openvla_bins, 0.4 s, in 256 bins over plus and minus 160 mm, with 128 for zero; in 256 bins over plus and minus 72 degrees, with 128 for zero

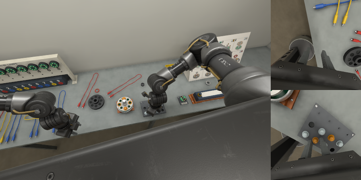R 111 141 744, 0 50 87, 53 -74 42, 26. L -333 222 647, 0 50 86, 20 -85 49, 38. Base. Head -15 60. Camera 1543, 0 -50 -87

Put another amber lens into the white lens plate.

128 128 128 128 128 128 30 128 128 128 128 128 128 89 128 128 128 128 128
